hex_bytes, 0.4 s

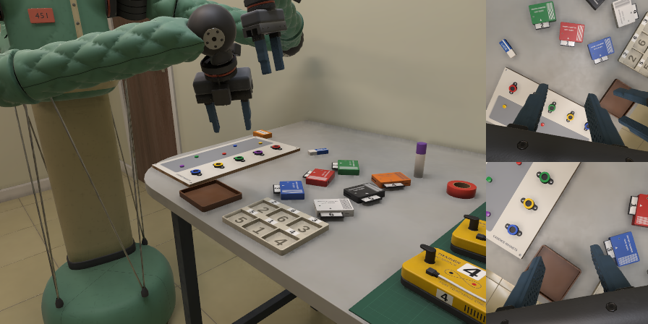R -34 188 775, 11 93 36, 99 -6 -13, 59. L 64 80 864, 17 98 -7, -58 4 -81, 48. Camera 1141, -2 33 94, 100 5 0

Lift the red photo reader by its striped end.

88CC85939745983A8A77B68596A7568628E757B90F
